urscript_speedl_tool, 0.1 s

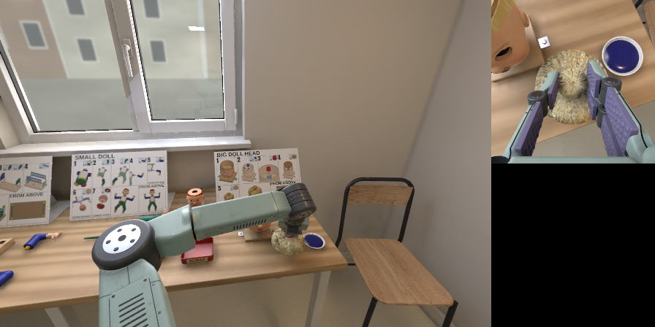R 152 470 541, 11 82 56, 98 0 -20, 32. Base. Head -8 23. Camera 583, 0 39 92, 100 0 0

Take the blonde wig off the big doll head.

speedl(in_tool([-0.073, -0.002, 0.101, 0.00, 0.00, 0.00]), a=5)
rq_move(255)
set_base([0.000, 0.000, 0.00])
set_head([0.00, 0.00])
